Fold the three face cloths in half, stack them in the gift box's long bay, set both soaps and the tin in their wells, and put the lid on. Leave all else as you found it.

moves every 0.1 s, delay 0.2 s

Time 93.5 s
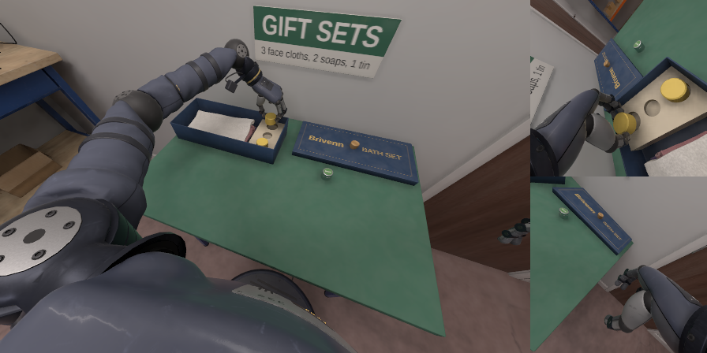C554 R616586266499600495516506599060t515509624i524584626m506584625r490541566l479539560e622561169 L506601393505598517405500532035t515479624i524429625m506430625r490458556l478459551e428561339

hold
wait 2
L503504498500500499500
L505509497
L505510497
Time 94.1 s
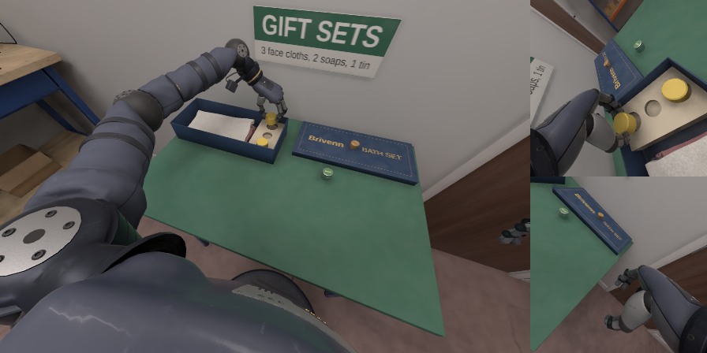C554 R616586266499600495516506599060t515509624i524584626m506584625r490541566l479539560e622561169 L506601393505598517405500532035t515479624i524429625m506430625r490458556l478459551e428561339

L504509498
L502509499
L500508500
L500509500
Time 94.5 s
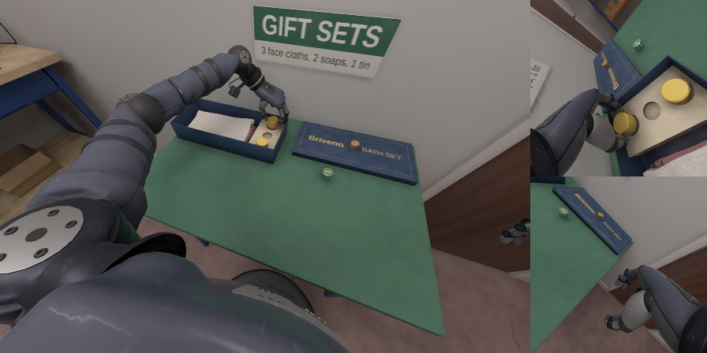C554 R616586266499600495516506599060t515509624i524584626m506584625r490541566l479539560e622561169 L508605392506598517405500531035t516479624i524429625m506430625r490458556l478459551e429563338

L501509500
L500505500
hold
L501503500
